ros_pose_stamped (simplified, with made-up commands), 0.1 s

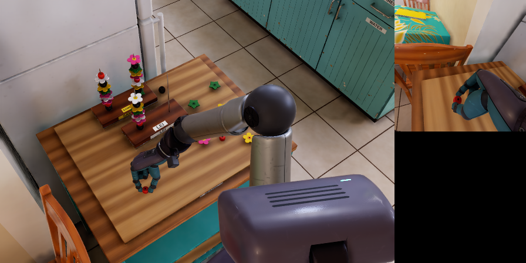R 441 120 89, -27 26 -93, 64 77 3, 8, tips 15 28 125, 16 57 126, 7 45 63, -10 41 57, -22 42 51. Base. Camera -91 335 1141, 47 -35 -81, -58 -82 2
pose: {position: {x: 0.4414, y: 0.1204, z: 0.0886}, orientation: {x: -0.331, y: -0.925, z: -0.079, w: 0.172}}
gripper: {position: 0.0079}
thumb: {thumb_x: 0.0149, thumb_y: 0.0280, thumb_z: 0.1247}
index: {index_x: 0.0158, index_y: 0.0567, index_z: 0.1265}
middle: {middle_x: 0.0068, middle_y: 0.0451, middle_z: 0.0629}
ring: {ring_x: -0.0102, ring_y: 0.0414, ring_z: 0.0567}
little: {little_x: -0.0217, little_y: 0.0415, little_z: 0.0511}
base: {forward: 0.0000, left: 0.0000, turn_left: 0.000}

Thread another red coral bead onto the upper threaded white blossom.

pose: {position: {x: 0.4910, y: 0.0952, z: 0.1379}, orientation: {x: -0.371, y: -0.909, z: -0.086, w: 0.169}}
gripper: {position: 0.0000}
thumb: {thumb_x: 0.0159, thumb_y: 0.0400, thumb_z: 0.1219}
index: {index_x: 0.0177, index_y: 0.0444, index_z: 0.1225}
middle: {middle_x: 0.0068, middle_y: 0.0451, middle_z: 0.0624}
ring: {ring_x: -0.0102, ring_y: 0.0434, ring_z: 0.0557}
little: {little_x: -0.0214, little_y: 0.0416, little_z: 0.0509}
